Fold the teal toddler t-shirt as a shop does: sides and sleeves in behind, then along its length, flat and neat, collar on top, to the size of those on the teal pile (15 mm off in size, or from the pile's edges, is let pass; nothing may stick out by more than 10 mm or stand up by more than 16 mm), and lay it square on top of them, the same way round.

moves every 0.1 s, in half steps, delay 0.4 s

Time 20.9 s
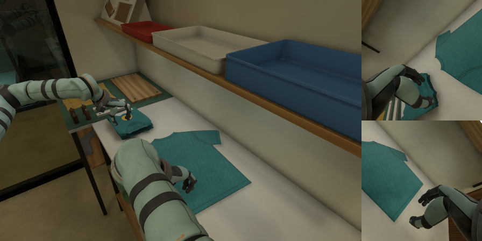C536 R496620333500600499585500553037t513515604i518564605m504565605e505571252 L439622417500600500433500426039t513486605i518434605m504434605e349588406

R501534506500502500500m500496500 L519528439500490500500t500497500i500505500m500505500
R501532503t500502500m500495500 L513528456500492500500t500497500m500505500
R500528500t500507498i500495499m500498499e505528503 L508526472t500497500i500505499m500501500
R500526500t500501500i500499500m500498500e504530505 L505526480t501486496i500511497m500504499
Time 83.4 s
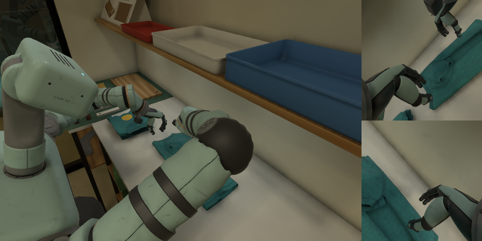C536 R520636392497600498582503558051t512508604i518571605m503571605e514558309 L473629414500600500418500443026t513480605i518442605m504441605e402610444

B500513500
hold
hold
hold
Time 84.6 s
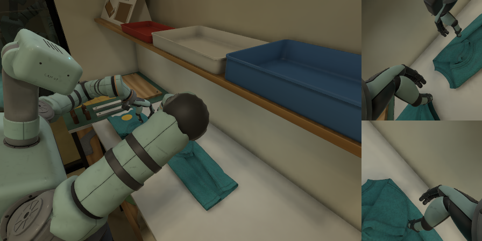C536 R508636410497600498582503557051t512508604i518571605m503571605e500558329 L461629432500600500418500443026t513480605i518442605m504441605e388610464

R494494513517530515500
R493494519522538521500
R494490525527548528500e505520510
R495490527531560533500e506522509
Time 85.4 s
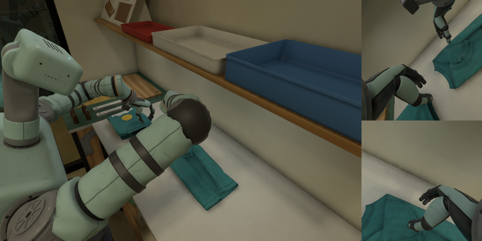C536 R506634417478594527597517519051t512508604i518571605m503571605e501562331 L461629432500600500418500443026t513480605i518442605m504441605e388610464

R512486526537600558500
R515490518535604561500
R516494512532610567500
R517498506528614569500
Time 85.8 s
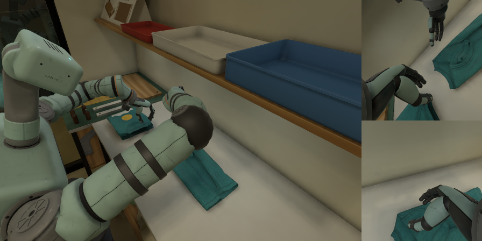C536 R506631425476575562584548475051t512508604i518571605m503571605e503566332 L461629432500600500418500443026t513480605i518442605m504441605e388610464

R516502501522616570500
R513506494519614573500
R508508491513612574500
R505510489507610572500
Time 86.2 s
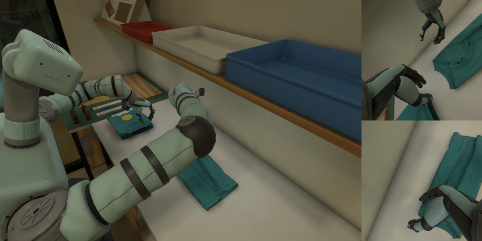C536 R510629430508551586516584448051t512508604i518571605m503571605e505573333 L461629432500600500418500443026t513480605i518442605m504441605e388610464

R498510487503606572500
R494510487500600573500
R491510488496592568500
R490506489493584564500
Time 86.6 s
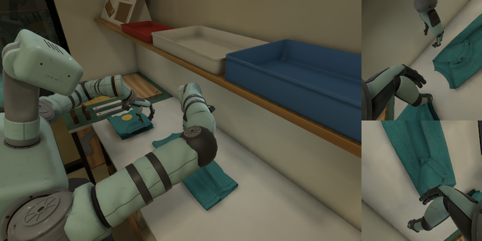C536 R515632428550562560428569489051t512508604i518571605m503571605e506583334 L461629432500600500418500443026t513480605i518442605m504441605e388610464

R489502491492574559500
R491502492491564553500e500532504
R491500495489556548500e499530506
R493498496492546540500e499522506
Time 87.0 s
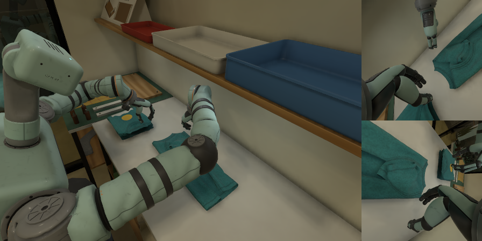C536 R513636425540589523416526547051t512508604i518571605m503571605e507589334 L461629432500600500418500443026t513480605i518442605m504441605e388610464

R493498496493534531500e498518503
R495494497494524522500
R498498496497514512500
hold
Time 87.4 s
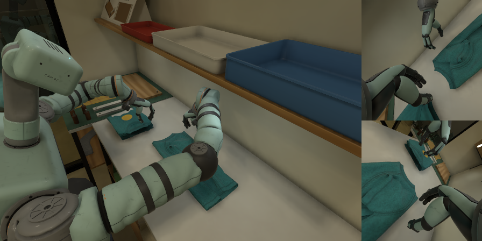C536 R510637424514599505436505576051t512508604i518571605m503571605e508593334 L461629432500600500418500443026t513480605i518442605m504441605e388610464

hold
R497496498500500500500
hold
hold
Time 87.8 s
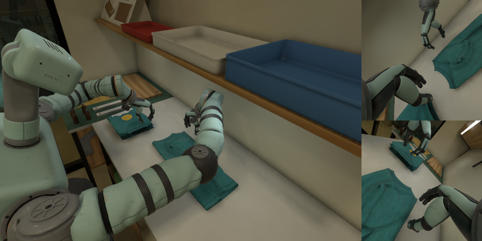C536 R509637424500600500448500586051t512508604i518571605m503571605e508595334 L461629432500600500418500443026t513480605i518442605m504441605e388610464

Le495478504
Le488448509
Le486436508
Le485436505
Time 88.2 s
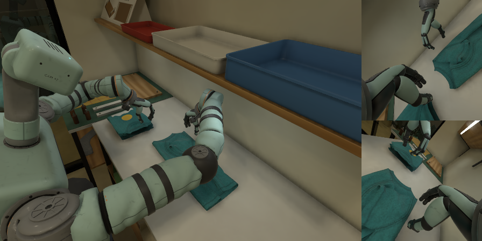C536 R509636424500600500448500586051t512508604i518571605m503571605e508595334 L461629432500600500418500443026t513480605i518442605m504441605e388610464

Le487440502
hold
hold
hold
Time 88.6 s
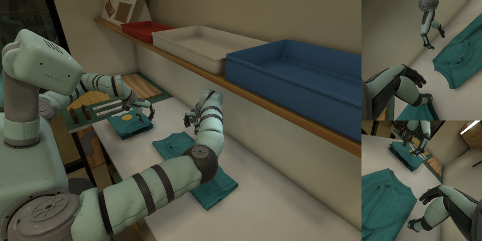C536 R509636424500600500448500586051t512508604i518571605m503571605e508595334 L461629432500600500418500443026t513480605i518442605m504441605e385597466

hold
hold
Rt500497500i500502500m500502500 L501496494500506500500t500503500i500497500m500497500
R498498496 L504496490500512500500i500498500m500498500
R499500497t500496500i500504500m500504500 L507498488500514500500t500505500i500495500m500495500
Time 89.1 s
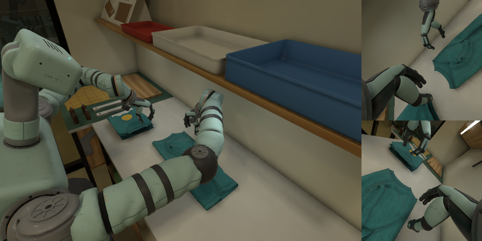C536 R509637424500600500448500586051t512508604i518571605m503571605e508595334 L461629432500600500418500443026t513480605i518442605m504441605e383592466

R499500497i500502500m500502500 L508498486500518500500t500502500i500498500m500498500
R498500496t500496500i500504500m500504500 L509498485500522500500t500505500i500495500m500495500
R498500496 L511500483500522500500t500502500i500498500m500498500
Rt500496500i500504500m500504500 L512500481501524498500t500506500i500494500m500495500
